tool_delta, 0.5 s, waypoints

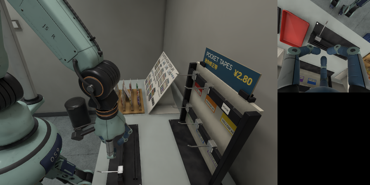R -90 386 282, 1 100 1, -5 -1 100, 20, tips 0 -18 133, 15 9 132, -16 9 133. Base. Camera 530, -1 53 85, 100 2 0

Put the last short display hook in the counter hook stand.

R535479576501501500501t500499500i500500500m500500500
